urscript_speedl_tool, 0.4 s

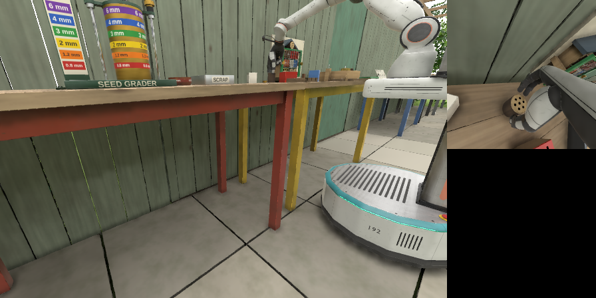R 369 -70 1533, 0 100 0, 5 0 100, 70, tips 21 21 177, 34 112 178, 9 112 178, -14 57 94, -30 55 84. Base. Camera 807, -1 33 94, 100 2 0

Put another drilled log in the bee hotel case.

speedl(in_tool([-0.001, 0.001, 0.003, 0.00, 0.00, 0.00]), a=5)
rq_move(125)
set_thumb([-0.001, 0.005, 0.000])
set_index([0.000, -0.004, 0.000])
set_middle([0.000, -0.005, 0.000])
set_ring([0.000, 0.000, 0.000])
set_little([0.000, 0.000, 0.000])
set_base([0.000, 0.000, 0.000])
